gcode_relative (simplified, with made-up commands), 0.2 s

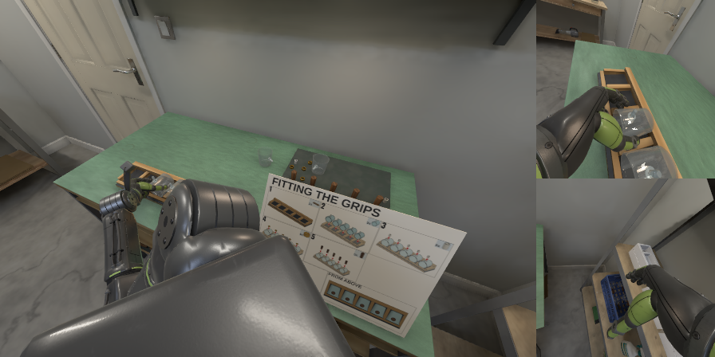R 504 -190 505, 0 0 -100, 100 0 0, 96, tips 15 -12 123, 21 106 124, 4 106 125, -13 107 122, -28 104 102. L -131 700 64, 61 48 -63, 68 -73 10, 61, tips 15 -9 125, 24 -85 125, 7 -85 126, -10 -41 63, -21 -39 59. Base. Head 66 46. Camera 52 74 615, 28 63 -72, 91 -41 0

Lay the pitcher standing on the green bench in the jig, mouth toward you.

T2 G91 G1 X0.0 Y0.0 Z20.7 A0.0 B0.0 C0.0 S60.8
T2 M100 (ring) 0.0 -0.1 1.1
